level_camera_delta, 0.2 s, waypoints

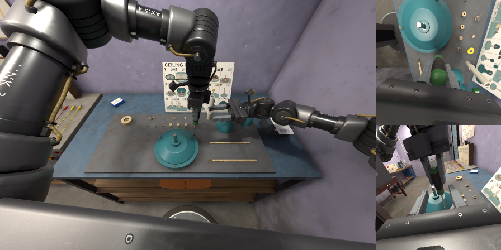R 107 370 374, -99 6 -9, -9 0 100, 50. L 34 368 366, 0 100 0, 24 0 97, 29. Base. Head 6 50. Camera 588, 0 77 64, 100 0 0

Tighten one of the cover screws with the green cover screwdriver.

R500500500500500500500 L499501501500435500471 B500500500
